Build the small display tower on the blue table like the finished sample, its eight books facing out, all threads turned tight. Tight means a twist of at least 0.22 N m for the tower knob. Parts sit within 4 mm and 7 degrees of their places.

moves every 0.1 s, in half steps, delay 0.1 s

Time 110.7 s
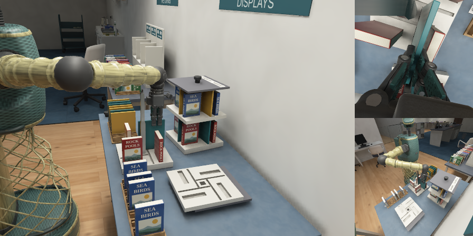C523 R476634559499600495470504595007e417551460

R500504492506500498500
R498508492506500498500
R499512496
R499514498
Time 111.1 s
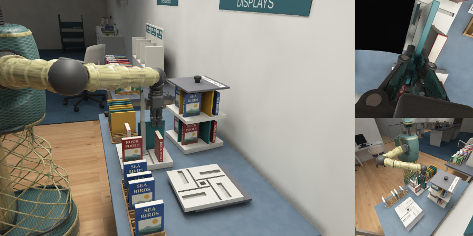C523 R475635557499600500470500595007e414553456

R498508501
hold
R498498501500500500510
R500498500500500500506
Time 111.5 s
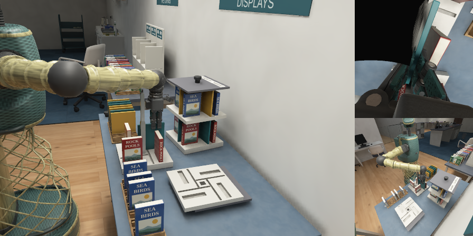C523 R475637557500600500470500595007e414553456

hold
hold
hold
hold
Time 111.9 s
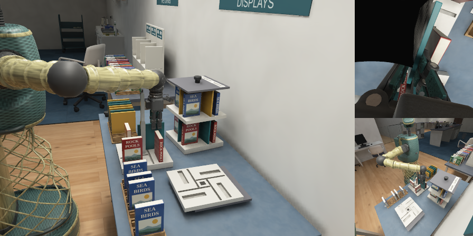C523 R475637557500600500470500595014e414553456

hold
hold
hold
R499476502e497498497
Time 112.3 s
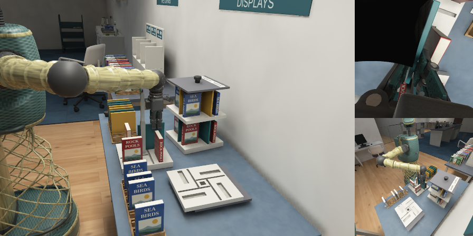C523 R475637557500600500470500595014e414553456

R499450502500502500500e495492495
R495426505500508500500e496484499
R491420513498516501507
R483442530500538500500
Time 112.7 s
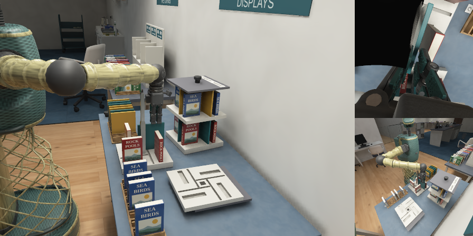C523 R475628557500600500472500596014e413552455

R473476545500562500500
R462496550501576502500e517490524
R456504551501582502500e517492522
R449506549501584502500e514488521
